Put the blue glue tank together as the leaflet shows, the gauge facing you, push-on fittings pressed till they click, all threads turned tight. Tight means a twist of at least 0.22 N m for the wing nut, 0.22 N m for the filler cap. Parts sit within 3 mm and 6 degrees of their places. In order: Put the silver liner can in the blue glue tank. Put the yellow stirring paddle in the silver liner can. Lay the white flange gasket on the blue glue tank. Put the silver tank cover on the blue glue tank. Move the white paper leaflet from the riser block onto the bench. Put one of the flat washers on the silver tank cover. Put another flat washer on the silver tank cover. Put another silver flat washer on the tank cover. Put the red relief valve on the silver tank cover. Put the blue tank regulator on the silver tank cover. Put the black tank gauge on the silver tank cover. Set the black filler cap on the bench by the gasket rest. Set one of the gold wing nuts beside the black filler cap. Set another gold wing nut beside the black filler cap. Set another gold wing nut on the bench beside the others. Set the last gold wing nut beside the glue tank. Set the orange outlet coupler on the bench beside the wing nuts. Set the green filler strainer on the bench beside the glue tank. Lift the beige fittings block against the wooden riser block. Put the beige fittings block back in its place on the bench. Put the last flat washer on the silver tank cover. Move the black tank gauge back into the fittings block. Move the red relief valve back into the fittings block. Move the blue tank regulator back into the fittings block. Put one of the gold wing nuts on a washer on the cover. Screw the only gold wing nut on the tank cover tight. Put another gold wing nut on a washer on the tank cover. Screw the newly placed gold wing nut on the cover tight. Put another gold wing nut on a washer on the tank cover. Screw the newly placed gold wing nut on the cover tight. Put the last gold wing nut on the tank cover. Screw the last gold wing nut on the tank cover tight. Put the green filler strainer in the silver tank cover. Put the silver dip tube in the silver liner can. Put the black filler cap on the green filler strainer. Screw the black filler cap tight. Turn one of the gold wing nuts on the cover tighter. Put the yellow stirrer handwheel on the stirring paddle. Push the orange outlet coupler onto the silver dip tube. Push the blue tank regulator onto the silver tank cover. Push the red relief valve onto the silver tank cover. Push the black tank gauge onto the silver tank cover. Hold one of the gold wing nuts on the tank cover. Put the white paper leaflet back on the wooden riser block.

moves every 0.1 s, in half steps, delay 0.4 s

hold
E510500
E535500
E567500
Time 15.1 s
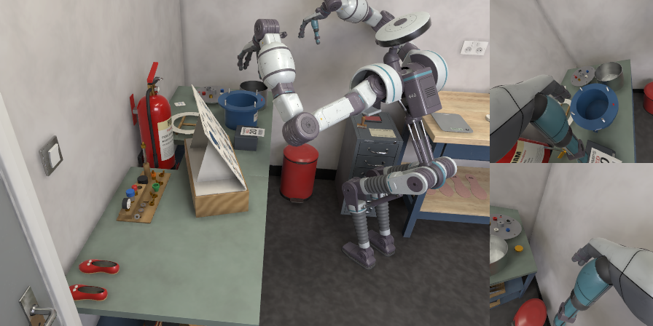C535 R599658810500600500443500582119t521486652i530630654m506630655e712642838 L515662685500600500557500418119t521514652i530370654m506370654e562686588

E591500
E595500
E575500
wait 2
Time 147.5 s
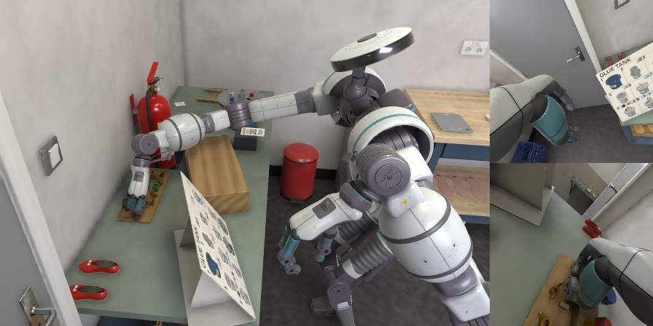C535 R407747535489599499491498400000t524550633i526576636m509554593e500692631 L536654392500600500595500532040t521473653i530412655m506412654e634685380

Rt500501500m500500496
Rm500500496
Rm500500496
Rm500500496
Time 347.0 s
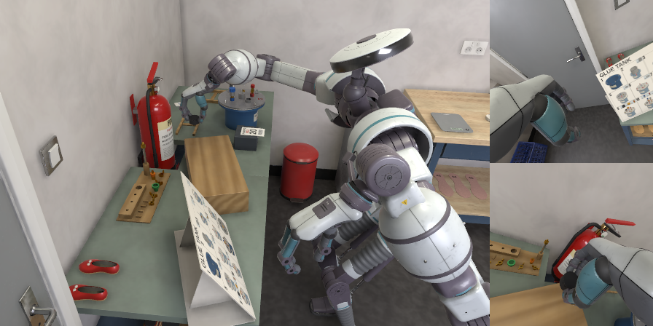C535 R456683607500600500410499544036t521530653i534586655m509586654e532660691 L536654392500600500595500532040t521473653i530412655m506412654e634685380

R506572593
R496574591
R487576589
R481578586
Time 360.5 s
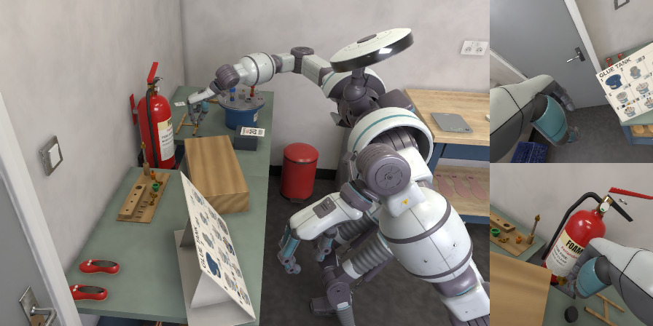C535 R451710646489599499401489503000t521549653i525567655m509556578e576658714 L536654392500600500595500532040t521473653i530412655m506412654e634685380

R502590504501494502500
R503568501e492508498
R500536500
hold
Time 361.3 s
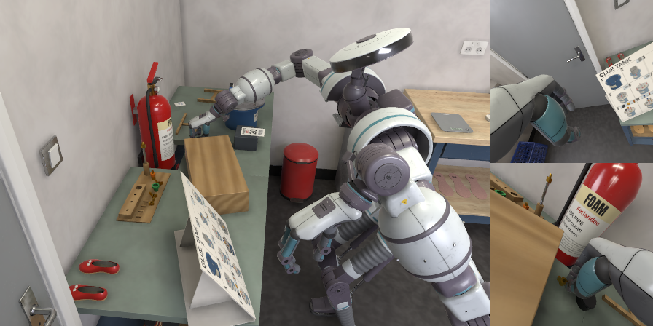C535 R451743654489599498401489493000t521549653i525567655m509556578e579662715 L535654392500600500595500532040t521473653i530412655m506412654e634685380

R499508498
R499510498
R500510500
R501508502
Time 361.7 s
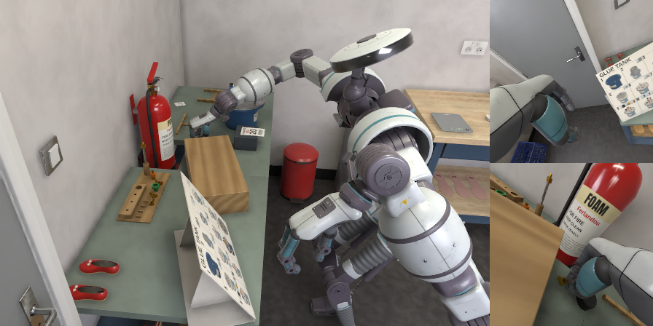C535 R451743654489599498401489493000t521549653i525567655m509556578e579662715 L536654392500600500595500532040t521473653i530412655m506412654e634685380

R500500500
hold
hold
hold
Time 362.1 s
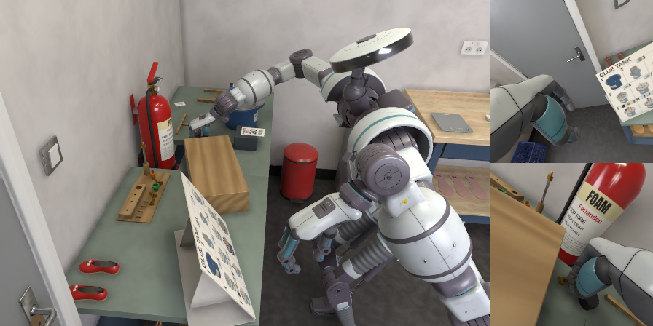C535 R451745654489599498401489493000t521549653i525567655m509556578e578662714 L536654392500600500595500532040t521473653i530412655m506412654e634685380

hold
hold
Rt503511497i502489496
Rt501505498i501494498
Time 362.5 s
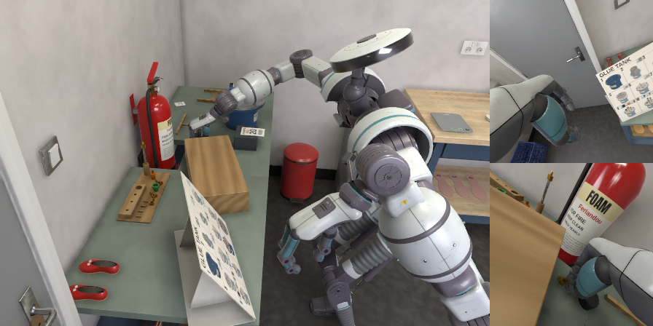C535 R451745654489599498401489493000t521549653i525567655m509556578e578663714 L536654392500600500595500532040t521473653i530412655m506412654e634685380

Rt499500500i500501500
Rt500499500
Ri500501500
Rt501499500
Rt501499500i500501500
Rt500495500i499506500m500500502
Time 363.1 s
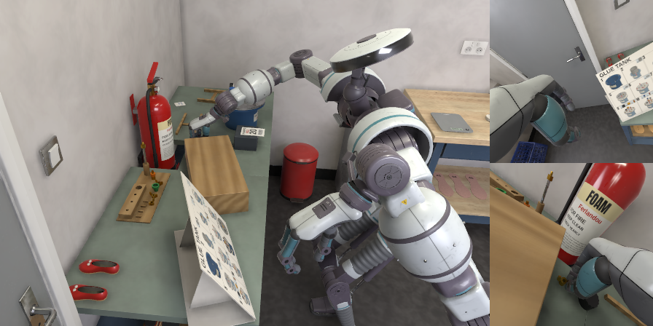C535 R451745654489599498401489493000t521548653i525568655m509556578e578662714 L536654392500600500595500532040t521473653i530412655m506412654e634685380

Rt500493500i499507499m500499506
Rt500495500i499505500m500499505
Rt501498500i500501500m500499509
Rt500501500m500500505
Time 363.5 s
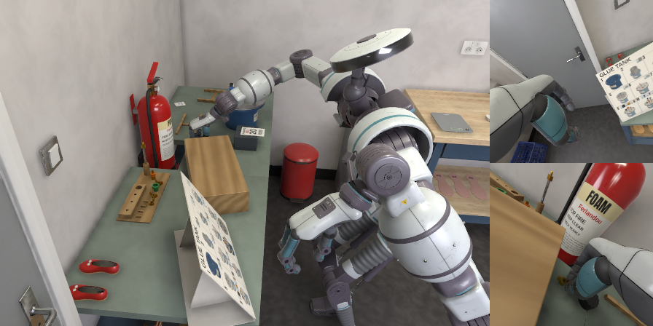C535 R451745654489599498401489493000t521546653i525569656m509556578e578662714 L536654392500600500595500532040t521473653i530412655m506412654e634685380

Rt500501500m500501505
R500482500m500500503
R500454500m500500503
R502422495t500499500i500501500m500500503
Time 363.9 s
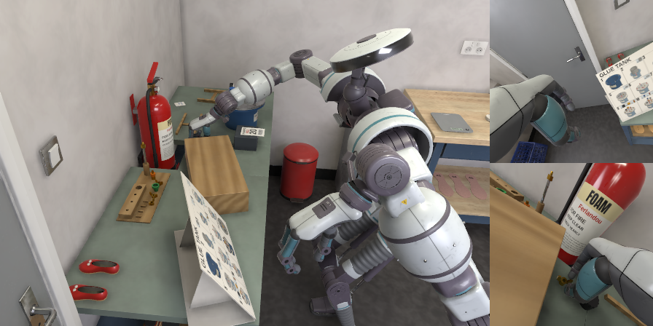C535 R451745654489599498401489493004t521541653i524576655m509554585e578663714 L536654392500600500595500532040t521473653i530412655m506412654e634685380

R503402485
R500394468m500500502
R497400449499502498500
R490416428499506498500
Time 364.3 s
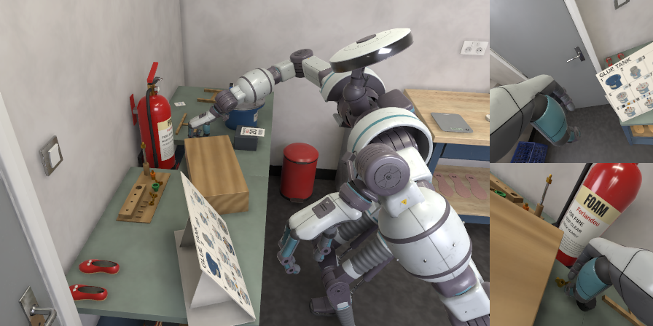C535 R450741654489599498401488493003t521542653i524574655m509554590e579661715 L535654392500600500595500532040t521473653i530412655m506412654e634685380

R480434413500508500500
R468454401500512500500e413526470
R461472396500514500500e398528460
R454484395500518500500e387532448
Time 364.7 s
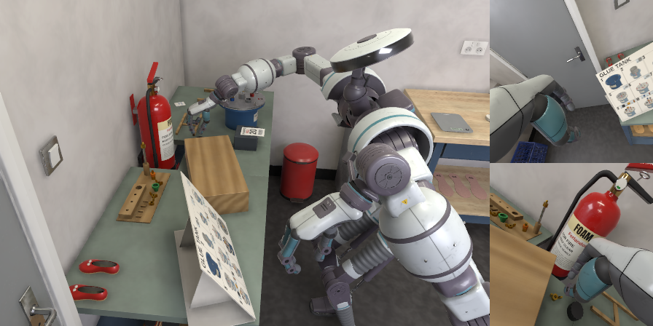C535 R451721648489599498401488494004t521541653i524575655m509554593e579659715 L536654392500600500595500532040t521473653i530412655m506412654e634685380

R449496396502522499500e381538438
R447504396500524500500e378538423
R446510397500526500500
R445514400500526500500
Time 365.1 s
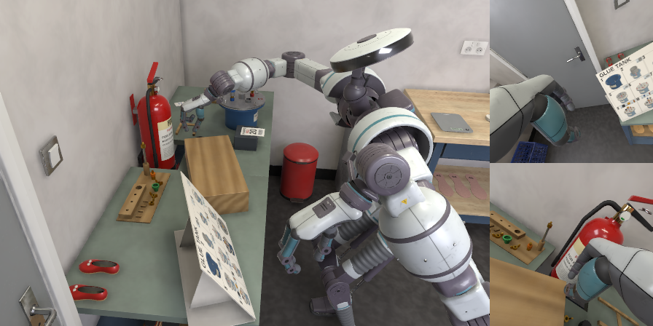C535 R445710629488599498401489502004t521541653i524575655m509554593e563663709 L536654392500600500595500532040t521473653i530412655m506412654e634685380

R445518400502526499500
R448522398502524499500e400528397
R449526396500520500500e410522394
R452526396501518502500e420520396
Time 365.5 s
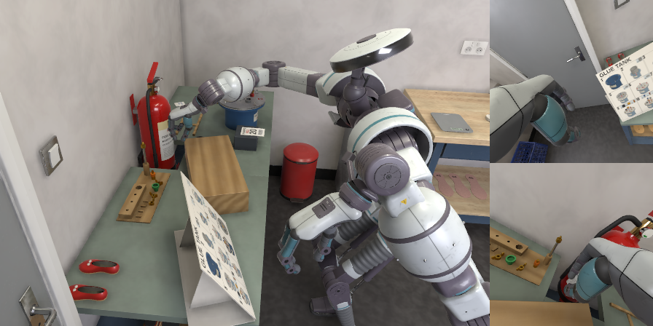C535 R435710608489599500402489518004t521541653i524575655m509554593e539671695 L536654392500600500595500532040t521473653i530412655m506412654e634685380

R459530397501514502500e430524394
R467534395501512502500e439522397
R473534394501508502500
R484542397500504500500
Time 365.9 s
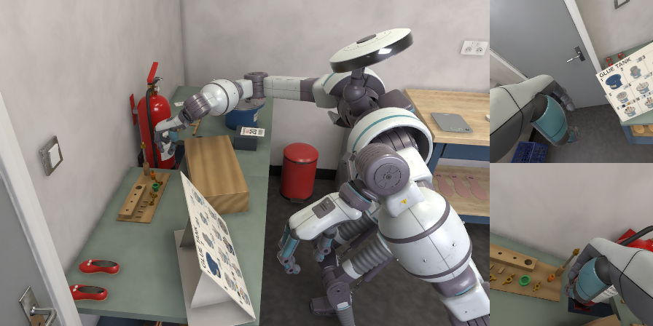C535 R424714587490599501407490534004t521541653i524575655m509554593e518677674 L535654392500600500595500532040t521473653i530412655m506412654e634685380

R496548402
R505554422e481528437
R509554450e492522461
R505540477
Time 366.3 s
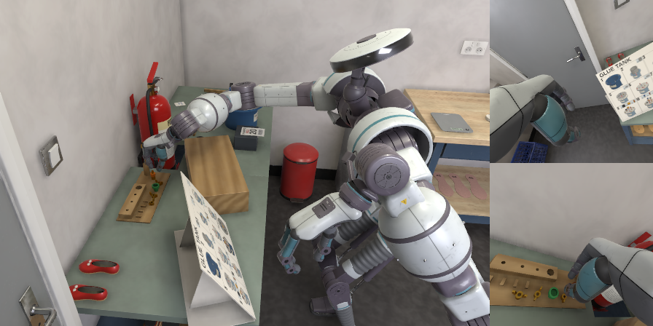C535 R417720566490599503410490542004t521541653i524575655m509554593e505681653 L536654392500600500595500532040t521473653i530412655m506412654e634685380

hold
hold
hold
R500504500
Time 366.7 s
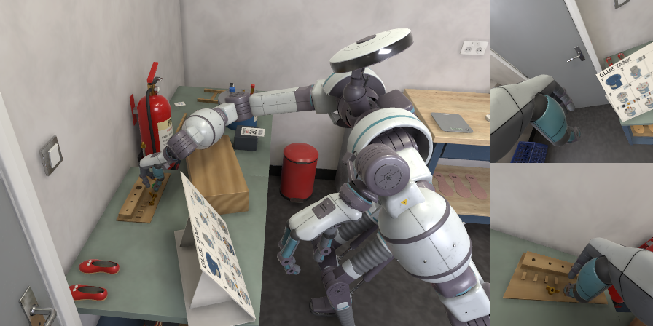C535 R417729550490599503410490543004t521541653i524575655m509554593e501687639 L536654392500600500595500532040t521473653i530412655m506412654e634685380

R500526500501502502500
R500546500
R500550500
R500538500500502500500
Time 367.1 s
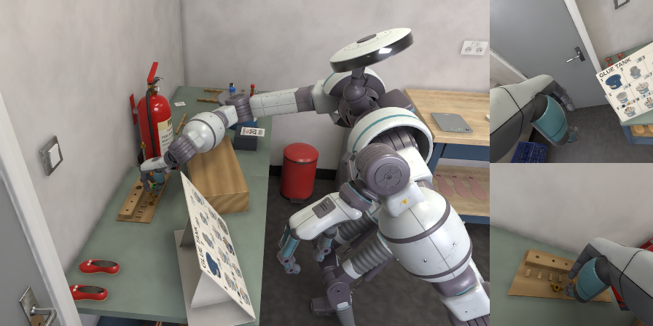C535 R417733549490599503410490543004t521541653i524575655m509554593e501688639 L536654392500600500595500532040t521473653i530412655m506412654e634685380

R500522500e501504497
hold
hold
Rt500502500i500497500
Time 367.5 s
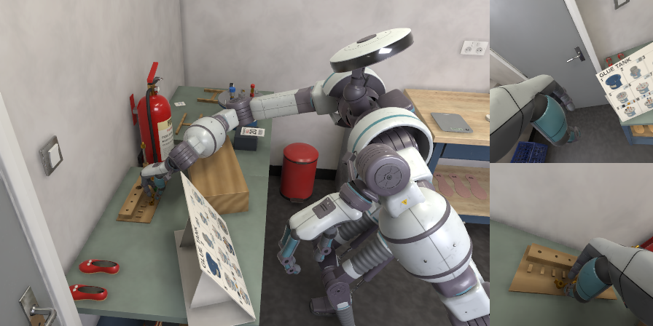C535 R417740548489599503411489543004t521541653i524575655m509554593e502692638 L536654392500600500595500532040t521473653i530412655m506412654e634685380

Rt500506500i500494500
hold
Rt500505500i501493500
Rt500505500i501494500
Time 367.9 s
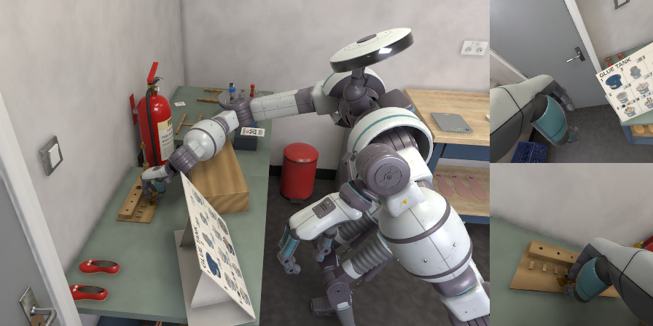C535 R417742548489599503411489544004t521541653i524575655m509554593e502692637 L536654392500600500595500532040t521473653i530412655m506412654e634685380

Rt500505500
Rt501502499i501495498
Rt501507497i501492497m500500497
Rt502511496i502489496m500499496
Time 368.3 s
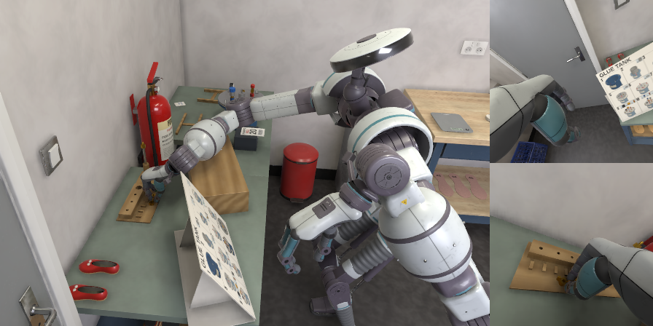C535 R417742548489599503411489544000t521546653i524570656m509554593e502692637 L536654392500600500595500532040t521473653i530412655m506412654e634685380

Rt502515495
Rm500500496
Rt502514496m500500496
Rm500500496
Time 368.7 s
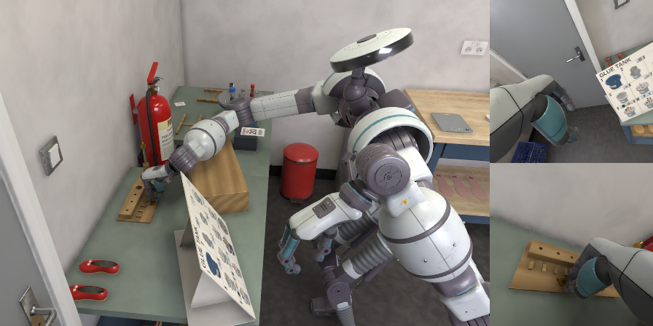C535 R417742549489599503411489544000t521545654i525565655m509554593e502692637 L536654392500600500595500532040t521473653i530412655m506412654e634685380

Rm500500496
hold
R500498500m500500496
R500474500
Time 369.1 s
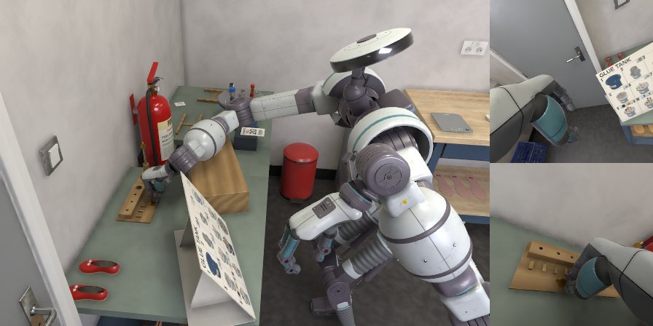C535 R417742549489599503411489544000t521545654i526563655m509554587e502692637 L536654392500600500595500532040t521473653i530412655m506412654e634685380

R499448507i501493497m500500497
R502430529
R509430554t502514495m500501498e507464551
R521432575e517462573
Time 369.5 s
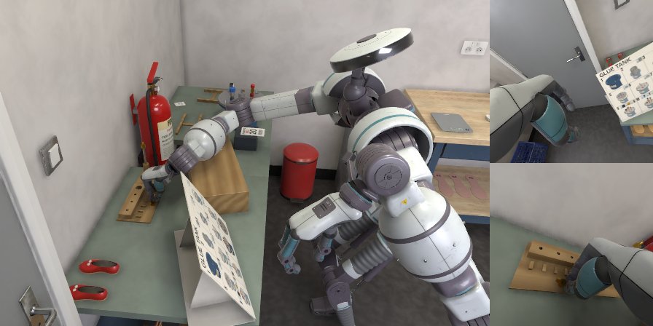C535 R417742549489599503411489544000t521545654i526563655m509554583e502692637 L536654392500600500595500532040t521473653i530412655m506412654e634685380

R530434588e528466585
R541444591500498500500e539472591
R548444590502496499500
R554446589501494497500
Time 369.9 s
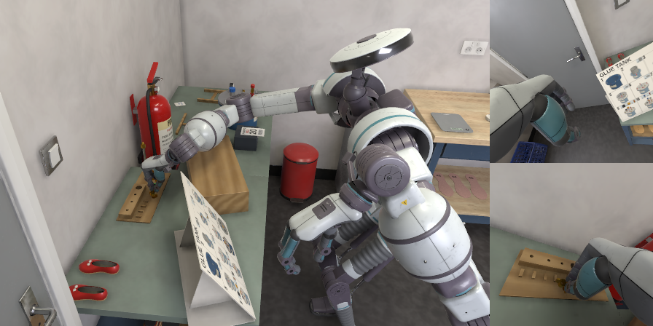C535 R418732552489599503411489544000t521545654i526563655m509554580e502688643 L536654392500600500595500532040t521473653i530412655m506412654e634685380

R557446587499492498500
R559448586499492498500e562466592
R561450585502490499500t503515496i500494498m500501499e567462589
R562450584502488499500e576464588
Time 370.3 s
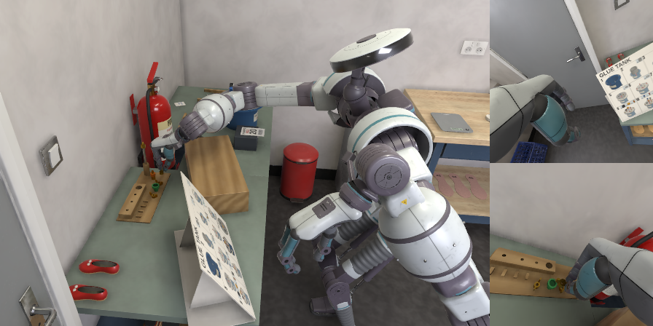C535 R426718572488599503410488543000t521545653i526563655m509555579e510681661 L536654392500600500595500532040t521473653i530412655m506412654e634685380

R565454585501488497500e586466590
R564458588499486498500e593460586
R563458589499484498500
R562462592499482498500
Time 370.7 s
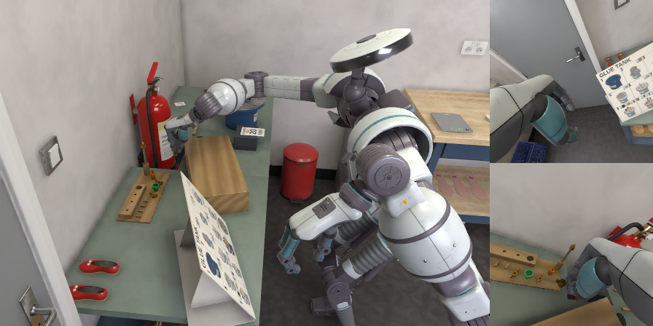C535 R437707589488599503408488537000t521545653i526563655m509555579e522675680 L536654392500600500595500532040t521473653i530412655m506412654e634685380

R561466594499482498500
R559476598499482498500
R554484603499482498500
R546502605499482498500
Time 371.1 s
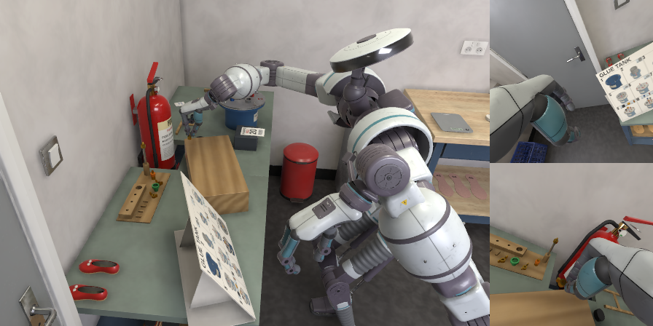C535 R449700605488599502405488529000t521546654i525564655m509556578e541667697 L536654392500600500595500532040t521473653i530412655m506412654e634685380

R540520606500482500500
R528542601500484500500
R518562591500486500500
R508584576499486498500
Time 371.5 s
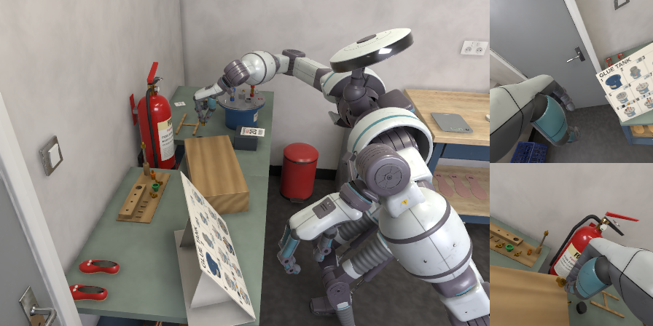C535 R463693627488599500402489516000t521546654i525564655m509556578e568659712 L536654392500600500595500532040t521473653i530412655m506412654e634685380

R500598562499488498500
R497606548500490500500
R494610535500492500500
R496612523500492500500
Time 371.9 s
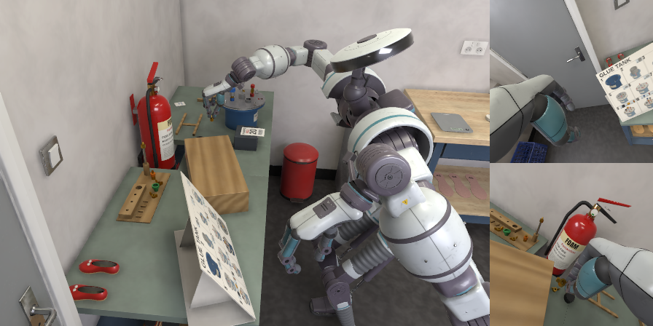C535 R469699645489599499401489505000t521546654i525564655m509556578e593650718 L536654392500600500595500532040t521473653i530412655m506412654e634685380

R496610514500492500500
R498594505
R499570503t504515495
R500538500
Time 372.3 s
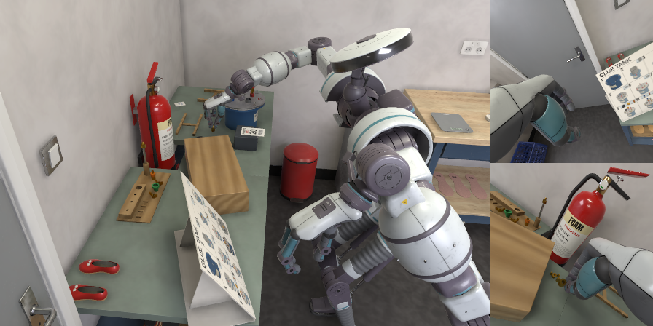C535 R469722657490599498401490496000t521546654i525564655m509556578e598648718 L536654392500600500595500532040t521473653i530412655m506412654e634685380

R500512500
hold
hold
R502502499
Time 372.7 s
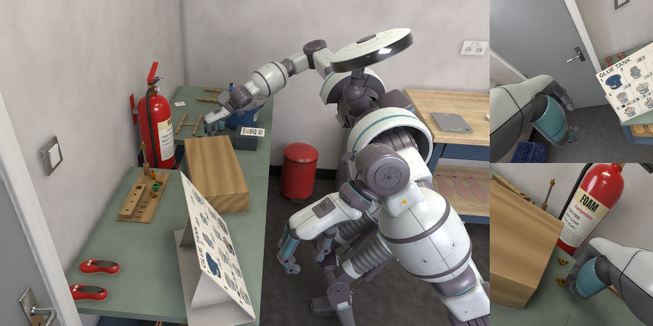C535 R468741659490599498401490493000t521546654i525564655m509556578e594652718 L535654392500600500595500532040t521473653i530412655m506412654e634685380

R500506500
R500508500
R500508500
R502510499
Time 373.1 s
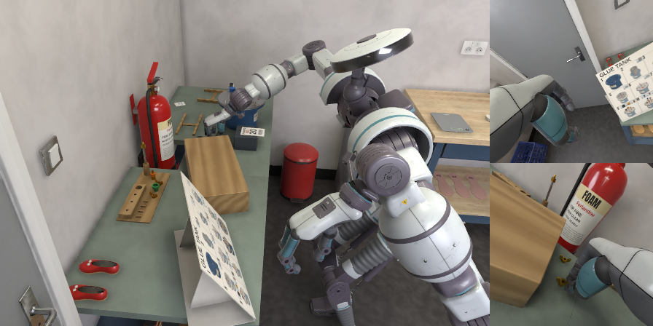C535 R468743659490599498401490493000t522546653i525565655m509556578e593652718 L536654392500600500595500532040t521473653i530412655m506412654e634685380

R502510499
R500498500
R500498500
hold
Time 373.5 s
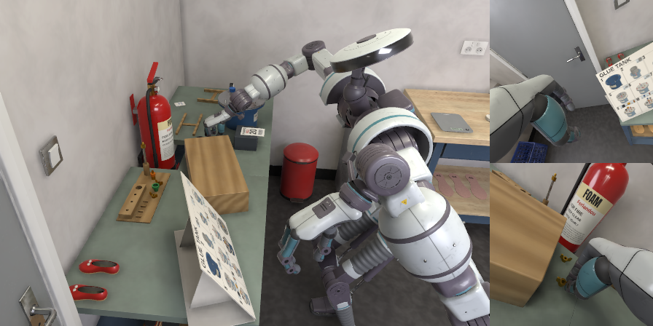C535 R468744659490599498401490493000t522546653i525565655m509556578e593653718 L536654392500600500595500532040t521473653i530412655m506412654e634685380

hold
hold
hold
Rt503511497i501494498
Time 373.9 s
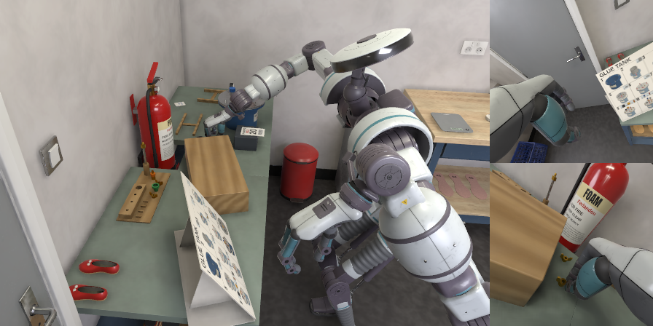C535 R468744659490599498401490493000t522547653i525565655m509556578e593653718 L536654392500600500595500532040t521473653i530412655m506412654e634685380

Rt501504499i500498500
Rt500499500i500501500
hold
Ri500502501
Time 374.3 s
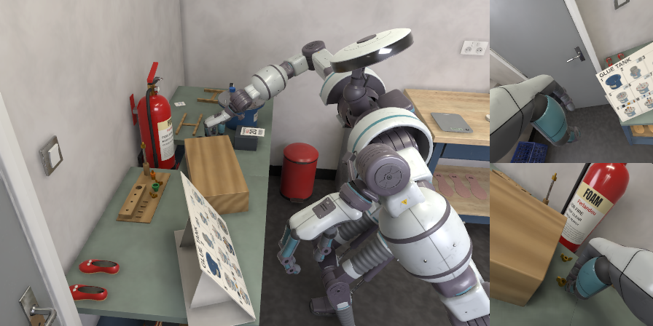C535 R468744659490599498401490493000t522547653i525565655m509556578e593653718 L536654392500600500595500532040t521473653i530412655m506412654e634685380

Rt500500499
Rt501499499i499505501
Rt500494500i498509500m500499504
Rt500493500i498510499m500498508
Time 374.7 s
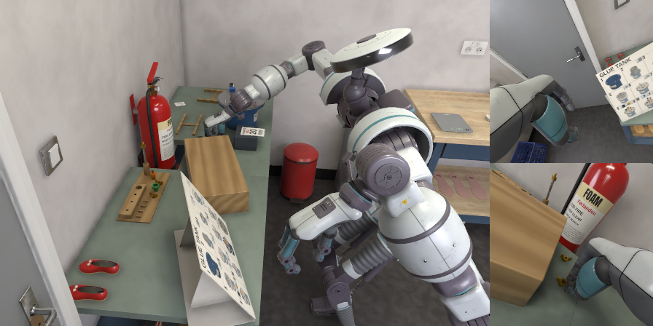C535 R468744659490599498401490493000t521544654i525564655m509556578e593653718 L536654392500600500595500532040t521473653i530412655m506412654e634685380

Rt500496500i499506499m500498509
Rt500499500m500500504
Rt500502500m500500503
R500496500t500503500i500499500m500500503
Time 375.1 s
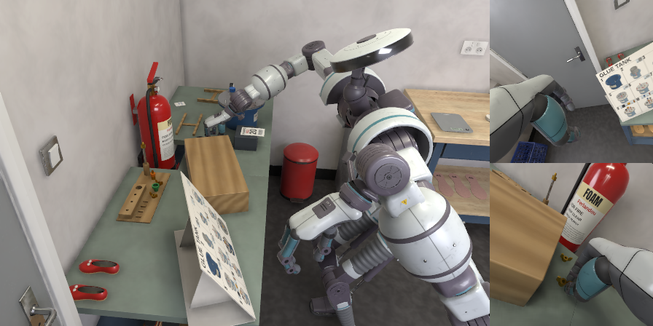C535 R468744659490599498401490493000t522542653i524569656m509556579e593653718 L536654392500600500595500532040t521473653i530412655m506412654e634685380

R499474498t500503500m500500503
R495448498t500501500i500501500m500499504
R478424489i500501500m500500503
R462416477m500500503
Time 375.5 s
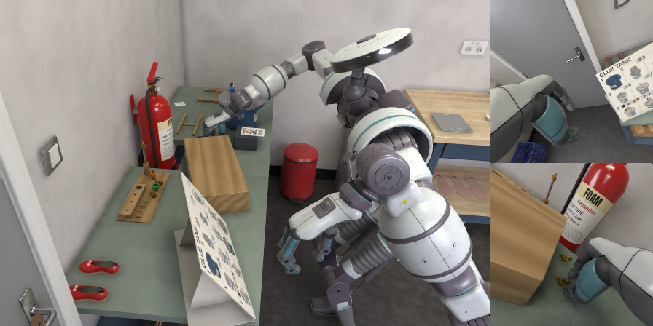C535 R468744659490599498401490493006t521538653i524575655m509554587e593653718 L536654392500600500595500532040t521473653i530412655m506412654e634685380

R447414458m500501502
R443424447
R444432432
R449440423500498500500
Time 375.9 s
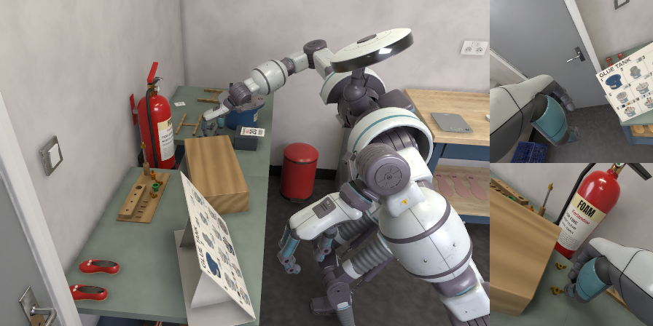C535 R466733658489599498401489493004t521541653i524576655m509553592e594651718 L536654392500600500595500532040t521473653i530412655m506412654e634685380

R453448414501494502500
R456456408501490502500e417532473
R460466403500484500500e417526470
R461472400500476500500
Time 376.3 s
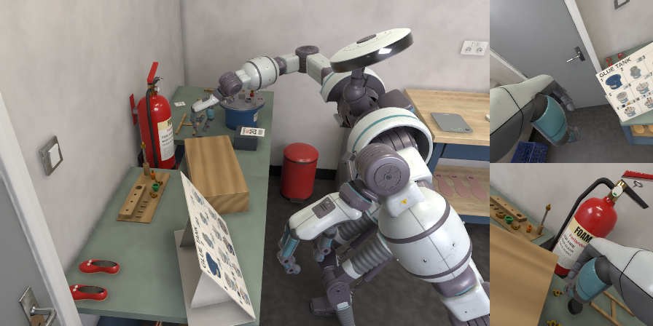C535 R455718646490599498401490493004t521541653i524576655m509554593e583657716 L535654392500600500595500532040t521473653i530412655m506412654e634685380

R464482401500470500500
R463490404498466501500
R465498412498464501500
R466504418498462501500
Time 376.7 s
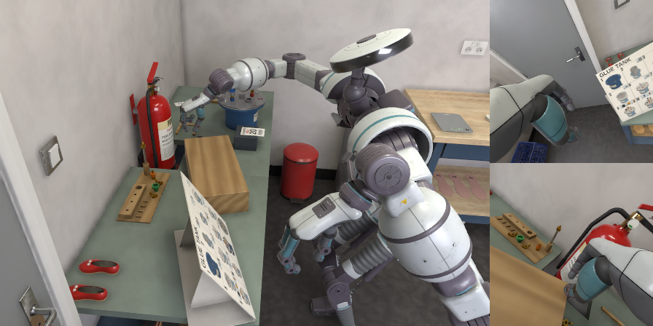C535 R446709627490599497402490484004t521541653i524576655m509554593e566664711 L536654392500600500595500532040t521473653i530412655m506412654e634685380

R466510423499462503500
R465516428498462501500e440514458
R460524431500462500500
R454530434500462500500
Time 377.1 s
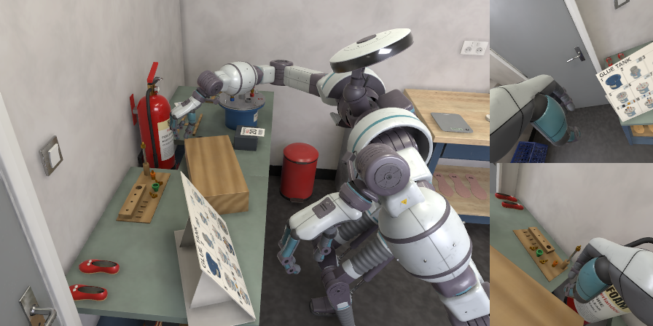C535 R439707608491599495409490460004t521541653i524576655m509554593e550670703 L536654392500600500595500532040t521473653i530412655m506412654e634685380

R447544433498464501500
R438554438498466501500
R436568451500470500500
R440576462501476502500
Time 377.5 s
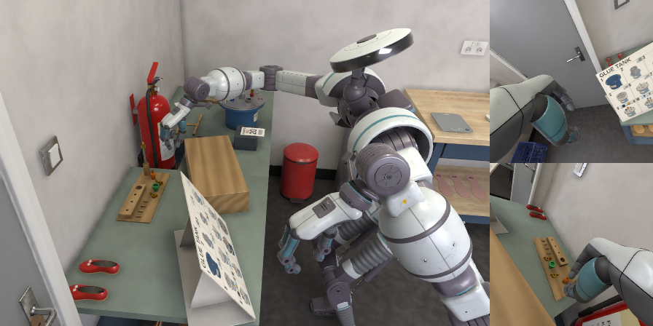C535 R431711593493599493423490437004t521541653i524576655m509554593e538674694 L536654392500600500595500532040t521473653i530412655m506412654e634685380

R456572478499482503500
R475556491499488503500
R490530499
R498512501
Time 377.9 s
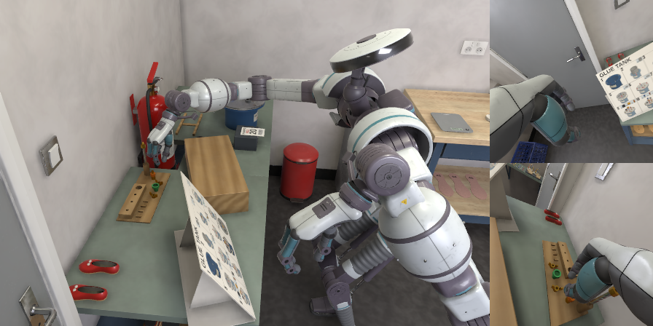C535 R419722581495599491440490421004t521541653i524576655m509554593e525681680 L536654392500600500595500532040t521473653i530412655m506412654e634685380

hold
hold
R499518498e499502498
R498534496501498497500e496506493
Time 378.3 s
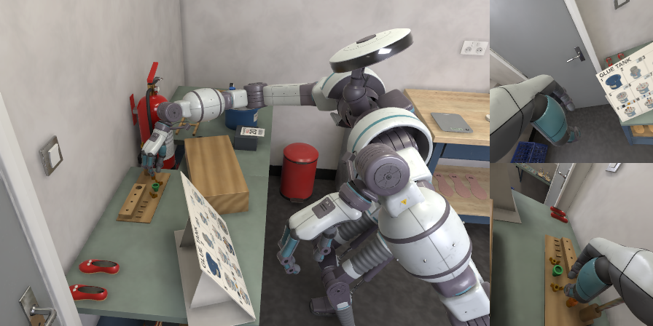C535 R414732579495599490446489417004t521541653i524576655m509554593e520687673 L535654392500600500595500532040t521473653i530412655m506412654e634685380

R498542496
R496534497500498500500
R499530498
R500524500
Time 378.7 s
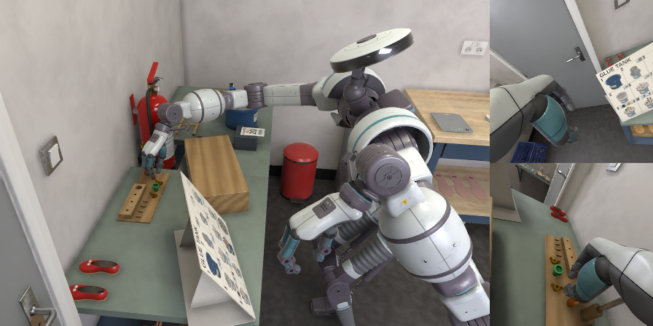C535 R414733579495599490446489417004t521541653i524576655m509554593e521688673 L536654392500600500595500532040t521473653i530412655m506412654e634685380

hold
R501506502
hold
Rt500503500i500497500
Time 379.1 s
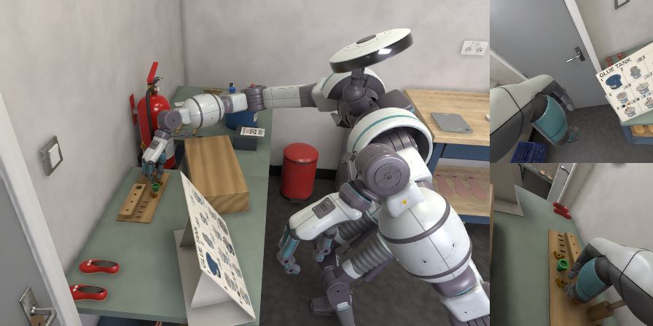C535 R414741578496599490447489416004t521541653i524576655m509554593e520690671 L536654392500600500595500532040t521473653i530412655m506412654e634685380

Rt500505500i501495500
hold
Rt500504500i501495500
Rt500504500i500495500
Rt500504500i500495500
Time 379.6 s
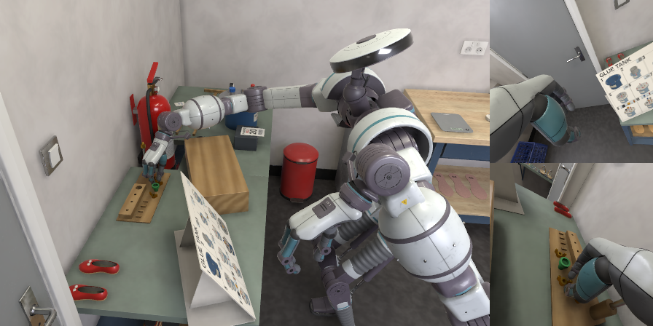C535 R414743578495599490447489416004t521541653i524575655m509554593e521691671 L536654392500600500595500532040t521473653i530412655m506412654e634685380

Rt500504500i501495500
Rt500503499i501496499m500500499
Rt500507497i501492497m500500497
Rt501511496i502488495m500499496
